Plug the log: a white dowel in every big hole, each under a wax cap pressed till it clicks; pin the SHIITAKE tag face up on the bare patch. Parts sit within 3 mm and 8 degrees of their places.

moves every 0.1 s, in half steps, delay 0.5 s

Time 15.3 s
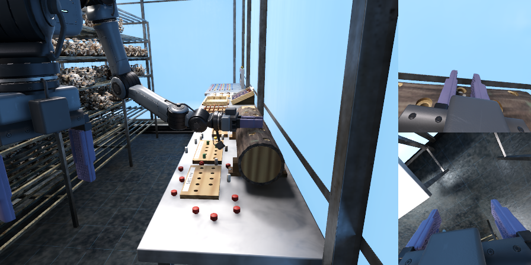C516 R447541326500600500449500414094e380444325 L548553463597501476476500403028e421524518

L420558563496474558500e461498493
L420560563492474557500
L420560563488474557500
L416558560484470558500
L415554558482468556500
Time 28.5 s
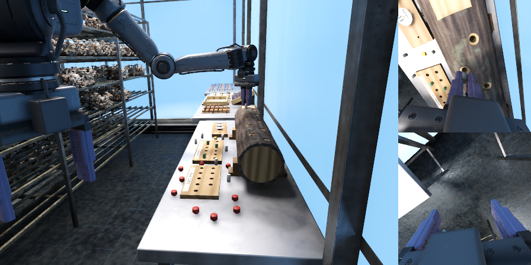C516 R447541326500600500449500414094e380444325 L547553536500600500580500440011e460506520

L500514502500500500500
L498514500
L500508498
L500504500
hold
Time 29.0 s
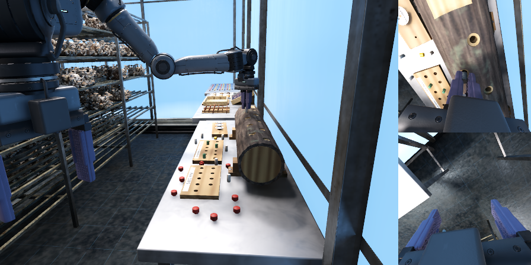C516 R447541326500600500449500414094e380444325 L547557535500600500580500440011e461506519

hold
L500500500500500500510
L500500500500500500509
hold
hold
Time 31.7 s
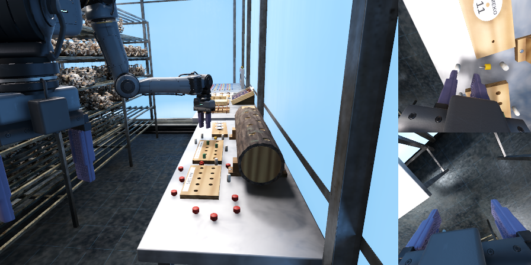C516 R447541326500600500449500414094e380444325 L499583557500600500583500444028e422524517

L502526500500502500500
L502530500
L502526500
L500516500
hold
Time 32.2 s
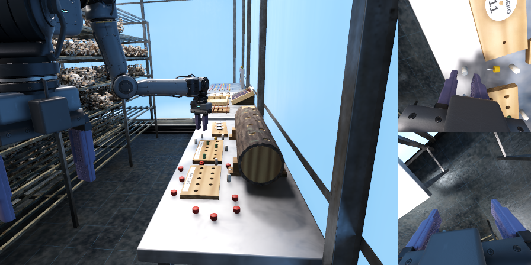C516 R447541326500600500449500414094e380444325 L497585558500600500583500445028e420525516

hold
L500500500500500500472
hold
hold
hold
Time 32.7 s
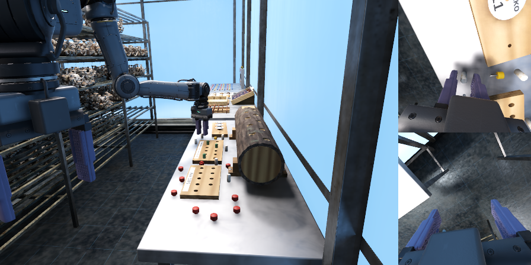C516 R447541326500600500449500414094e380444325 L497591558500600500583500444028e422524513

hold
hold
hold
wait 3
L500496500
L500480500
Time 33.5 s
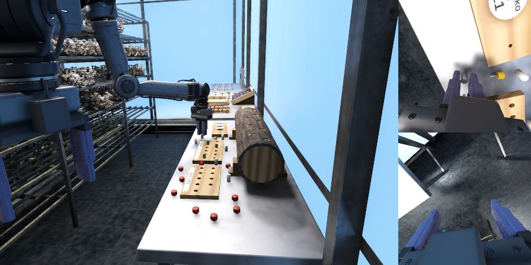C516 R447541326500600500449500414094e380444325 L497592558500600500583500444012e422524513

L506460501
L529446499502502498500
L554442493502504498500
L575442491503506496500
L587440491505508495500
L587438489505508495500
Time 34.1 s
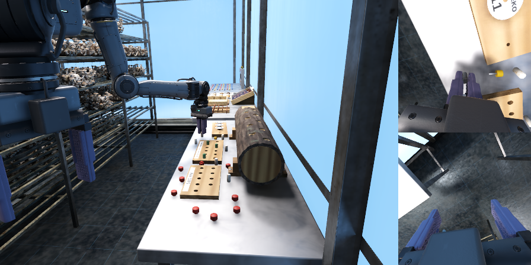C516 R447541326500600500449500414094e380444325 L497589558500600500583500444010e422524514

L585434489507506493500
L583432488507506493500
L581434488505508495500
L586440487503510496500
L590450486500514500500
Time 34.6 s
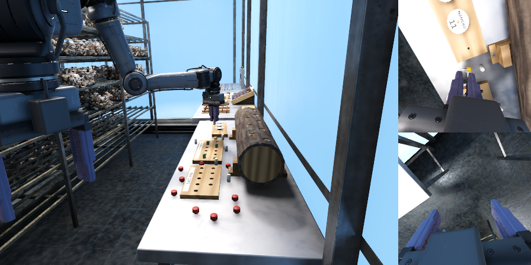C516 R447541326500600500449500414094e380444325 L515572556503600504580500439010e430522521

L593472482495520505500
L591492482490524510500
L572498482490520510500
L549496486493514507500
L522500492497508504500
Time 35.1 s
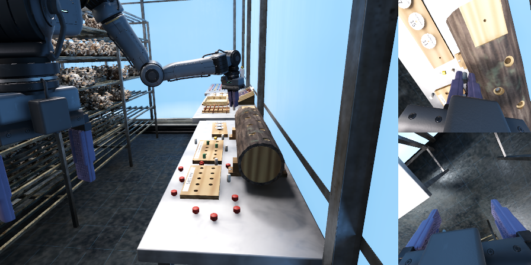C516 R447541326500600500449500414094e380444325 L538555553507599508575500433010e447514526

hold
hold
hold
L502514500
L502528500
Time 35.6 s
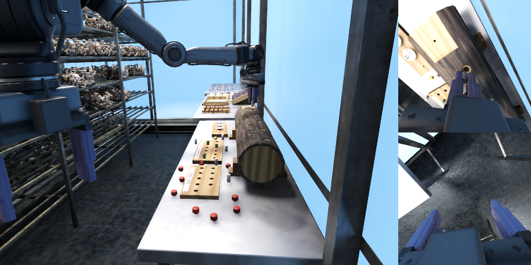C516 R447541326500600500449500414094e380444325 L557552549500600501562500422010e470496524

L502526498
L500518498
L500514500
L500514500
hold
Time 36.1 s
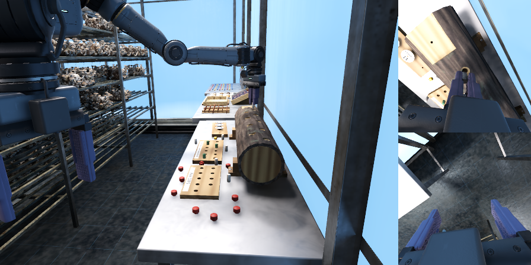C516 R447541326500600500449500414094e380444325 L558555549500600501562501422010e472495523

L500502500
hold
hold
L500500500498502500510
hold
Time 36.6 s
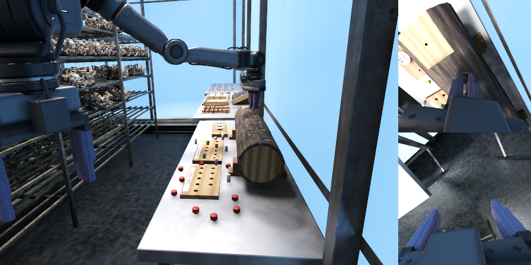C516 R447541326500600500449500414094e380444325 L558559549500600501562501422010e472494523

L500500500500500500500
hold
hold
hold
L500496500500500500508
L498482502
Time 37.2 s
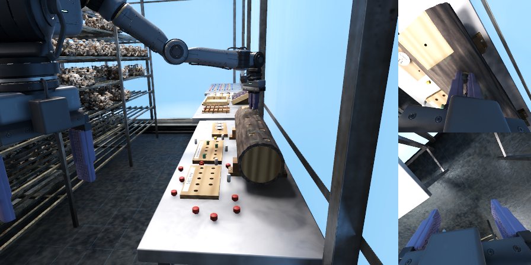C516 R447541326500600500449500414094e380444325 L558560549500600500561500421010e472494523

L491470503500504498500
L477486504503514492500
L459508505506522487500
L444514506505528485500
L440506508505530483500
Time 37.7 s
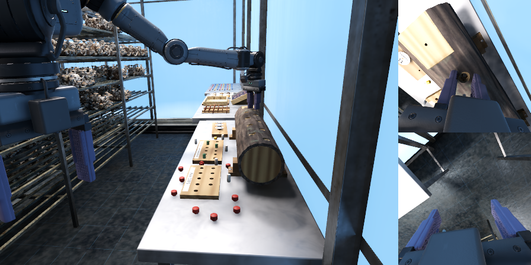C516 R447541326500600500449500414094e380444325 L558559549500600500562500421028e472494523

L430508508505532485500
L416522505504532489500
L416550503503528496500
L429574500504522501500
L452590496504518503500
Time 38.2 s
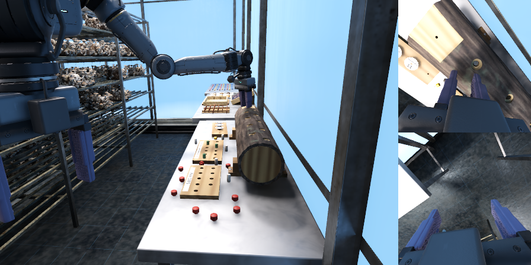C516 R447541326500600500449500414094e380444325 L548557550511599503546497411028e459507522

L467594494504514503500
L479578494502510500500e487504481
L487556494502508500500e497502485
L496528497
L500508500
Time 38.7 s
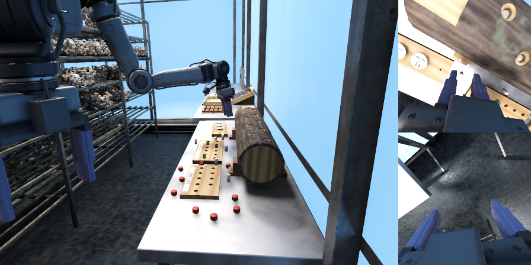C516 R447541326500600500449500414094e380444325 L528569551518598503522499402028e436521515

hold
hold
L500512498
L500524498
L500528498
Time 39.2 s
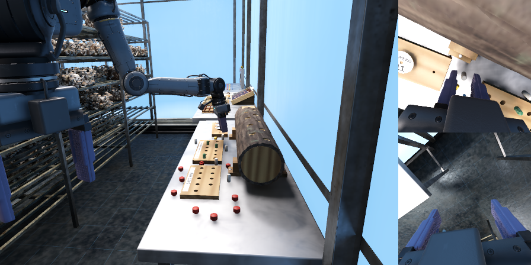C516 R447541326500600500449500414094e380444325 L523585550517598503514500401028e432522512

L500524498
L502514500
hold
L500500500
L498500500500500500472
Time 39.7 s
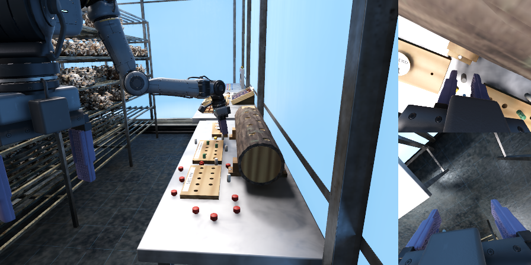C516 R447541326500600500449500414094e380444325 L523589549517598503514500401028e432522511

hold
hold
hold
hold
hold
L500496500
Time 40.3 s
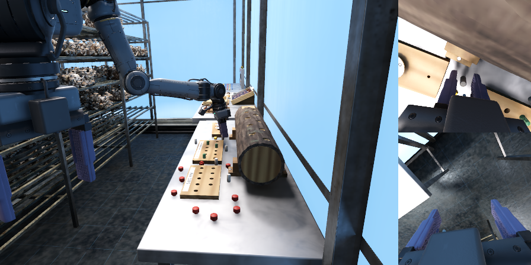C516 R447541326500600500449500414094e380444325 L524591549517598503514500401028e433522511

L500478500
L502456498
L506434489498498500500
L512416478498494498500
L524408468499492496500
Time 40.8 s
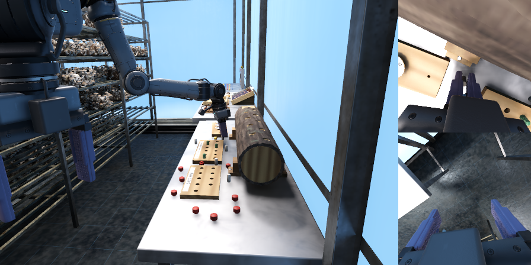C516 R447541326500600500449500414094e380444325 L524591549517598503514500401011e433522511

L535410464499490496500
L547414462499490494500
L556420457499490492500
L563432452501488494500
L570448448501486496500
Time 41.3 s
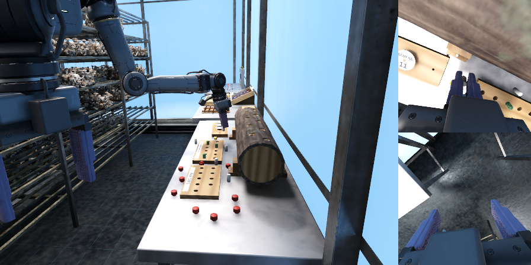C516 R447541326500600500449500414094e380444325 L525577547518598503516500401011e431522512

L575474442500484502500
L574496440499484508500
L557504453498486510500
L538506468499490508500
L519504483
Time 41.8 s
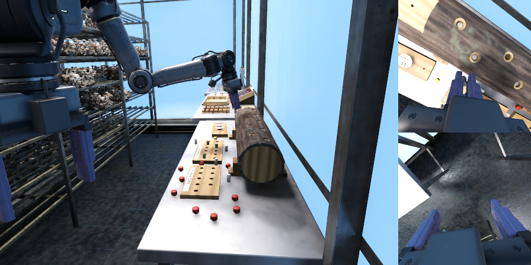C516 R447541326500600500449500414094e380444325 L538555535523597505526499404011e439519516

L505502493500500502500
hold
hold
L500512500
L500524498
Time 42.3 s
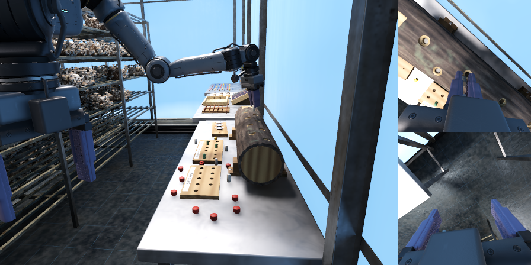C516 R447541326500600500449500414094e380444325 L555552522517598507539500408011e458509514

L500524498
L500518500
L500514500
L500512500
hold
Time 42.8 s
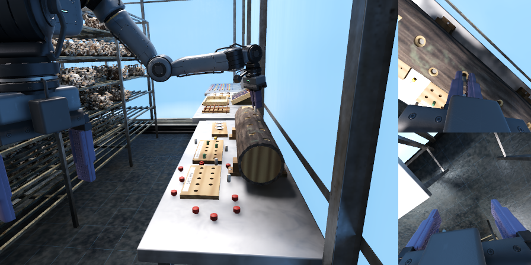C516 R447541326500600500449500414094e380444325 L556553521516598507539501408011e459508513

L500502500
hold
hold
L500500500500500500510
L500500500500500500509
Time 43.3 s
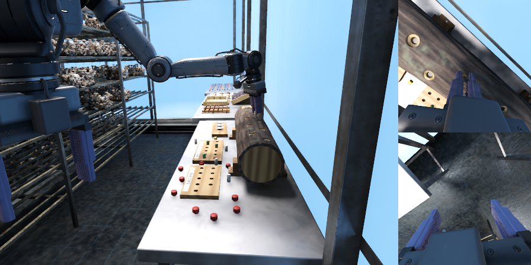C516 R447541326500600500449500414094e380444325 L556558521516598507539501408011e458509512

hold
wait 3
L498490502500500500508
L494472501500502500500
L475472506499508496500
L445490513499516492500
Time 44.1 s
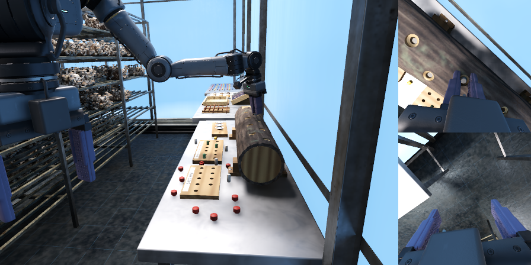C516 R447541326500600500449500414094e380444325 L556559521516598507539501408021e458509512

L415514519499522492500
L404524526501524496500
L404536528500524500500
L408550524499522506500
L409560522500520510500
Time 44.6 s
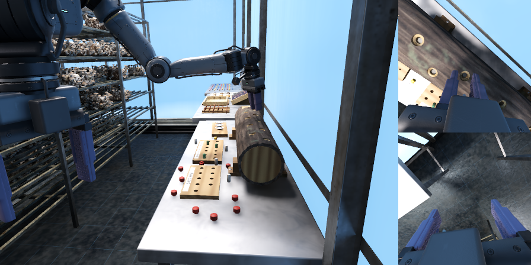C516 R447541326500600500449500414094e380444325 L554554521518598507537500407028e455511513

L413562523500518512500
L410560525500518514500
L407556522501518516500
L405552522503520517500
L405548522501518514500
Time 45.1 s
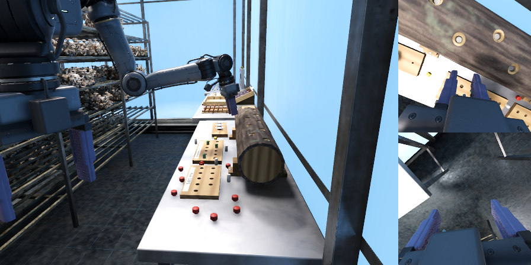C516 R447541326500600500449500414094e380444325 L529562528521598502516498401028e430523512

L418542518502516513500
L439532513500512510500
L464518510501506506500
hold
L498502500
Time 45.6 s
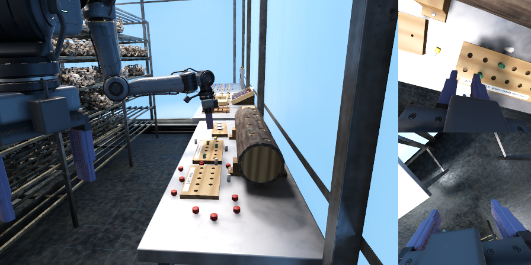C516 R447541326500600500449500414094e380444325 L504578534508600500498500400028e413526509

hold
hold
L500514500500502500500
L502528498
L503532496
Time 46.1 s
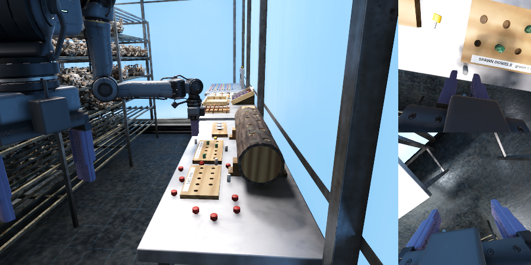C516 R447541326500600500449500414094e380444325 L489585537500600500488500401028e403526509

L502526498
L500516500
hold
hold
L500500500500500500472
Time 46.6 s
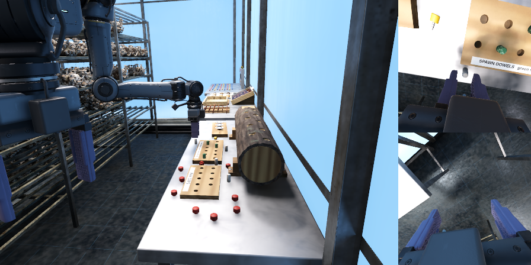C516 R447541326500600500449500414094e380444325 L489588537500600500488500401028e404526508

hold
hold
hold
hold
hold
L500496500
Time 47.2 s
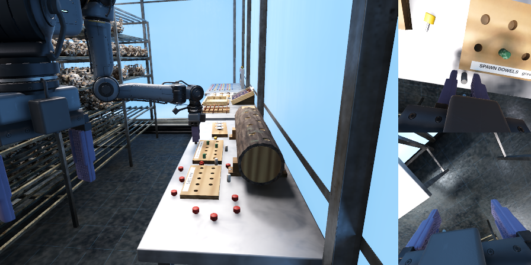C516 R447541326500600500449500414094e380444325 L490592537500600500488500401028e405526508

L500478500
L505460497500498498500
L524450480499492494500
L546448459499484492500
L565448444500478488500
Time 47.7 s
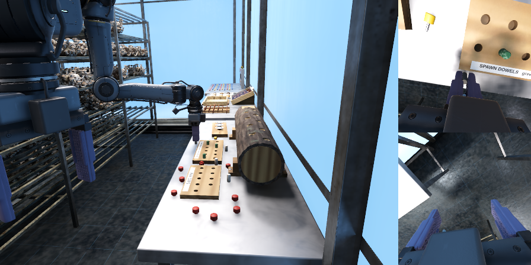C516 R447541326500600500449500414094e380444325 L490592537500600500488500401011e405526508

L573448442502476486500
L576448440501474484500
L575446442501476484500
L575444442500476486500
L575444444500476490500
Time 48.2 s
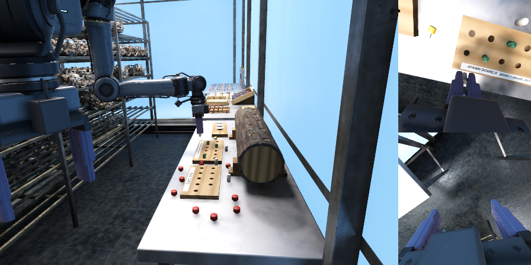C516 R447541326500600500449500414094e380444325 L497580531505600501496501400011e405526509

L575444444497478491500
L575444444497480495500
L575450446498482502500
L579458447497484508500
L582480448493488517500
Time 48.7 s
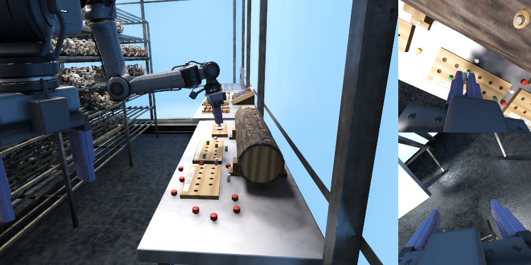C516 R447541326500600500449500414094e380444325 L517565515518598505520502402011e417525515

L582500450490492523500
L562502458492498521500
L537500472493500517500
L516500489
L505500497
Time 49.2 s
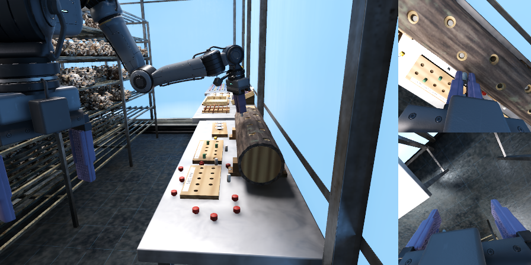C516 R447541326500600500450500414094e380444325 L538552500515599506537500407011e442518515

hold
hold
L500514500
L500528498
L498528498
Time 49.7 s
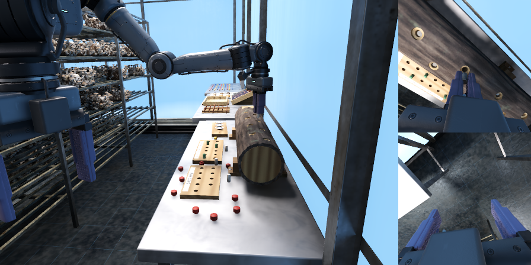C516 R447541326500600500450500414094e380444325 L551552492500600500540500408011e462505503

L500518500
L500514502
L498516500
L498512500
hold
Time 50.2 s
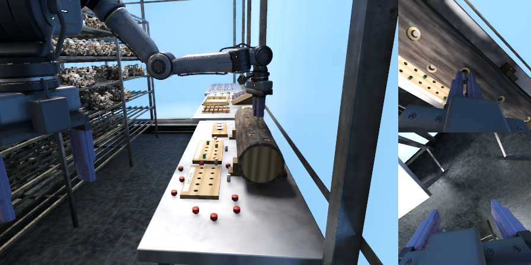C516 R447541326500600500449500414094e380444325 L551556492500600500540500408011e462506502

hold
hold
L498500500500500502510
hold
hold
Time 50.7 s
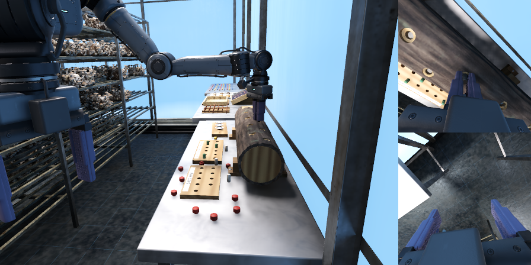C516 R447541326500600500449500414094e380444325 L551559492501600500540500408011e462506501

hold
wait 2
L500490500500502498507
L498472502
L491472506503506492500
L481490513505512483500
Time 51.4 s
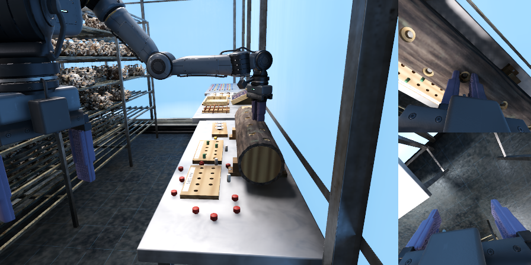C516 R447541326500600500449500414094e380444325 L551559492500600500540500408021e462506501

L464504518504520478500
L451504524504526478500
L438506532504530480500
L424520537500532486500
L420542539501532494500
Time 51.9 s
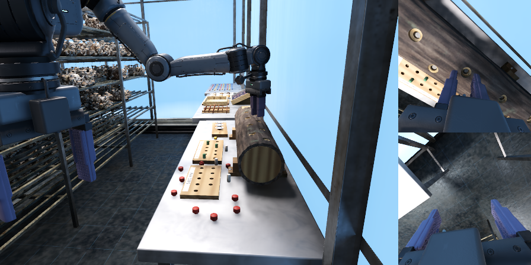C516 R447541326500600500449500414094e380444325 L550555493505600502536500407028e460507503

L426564538502530502500
L447582533503526507500
L473596526503520507500
L495592519503514505500
L502570513502510502500
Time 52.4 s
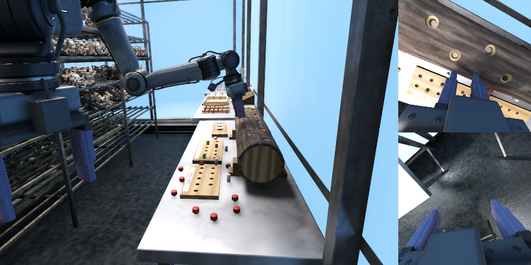C516 R447541326500600500450500414094e380444325 L533558501522598500510498400028e436521509

L503542507502506500500
L502516502
L502502500
hold
hold
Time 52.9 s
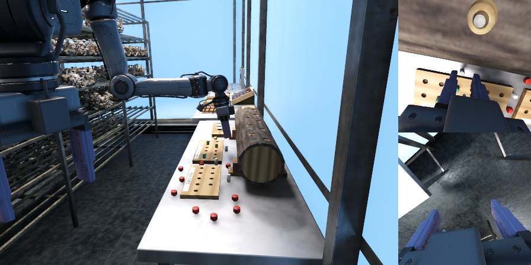C516 R447541326500600500449500414094e380444325 L523581508517598498490500401028e423524505

L500512500
L502524500
L500530498
L502524498
L500514498
hold
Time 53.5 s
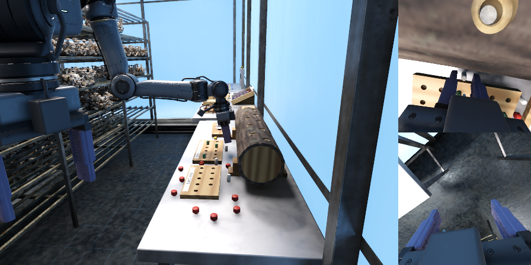C516 R447541326500600500449500414094e380444325 L524585509517598498488500401028e424524505

hold
L498500500500500500472
hold
hold
hold
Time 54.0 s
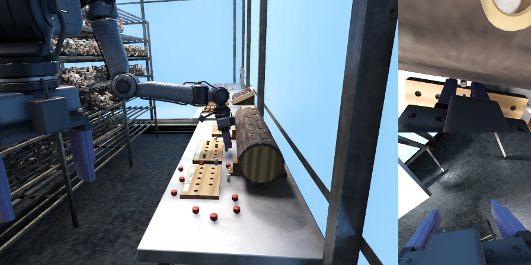C516 R447541326500600500449500414094e380444325 L524591509517598498488500401028e425524505

hold
hold
hold
hold
L502498500
L500478500
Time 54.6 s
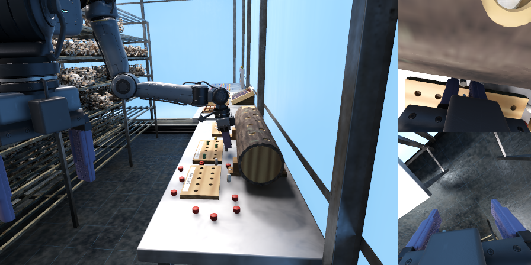C516 R447541326500600500449500414094e380444325 L524591509517598498488500401015e425524505

L498454498
L493432481500496500500
L490416464498492500500
L499410449498488500500
L514412442499486496500
L534416437497484493500
L544426433497484491500
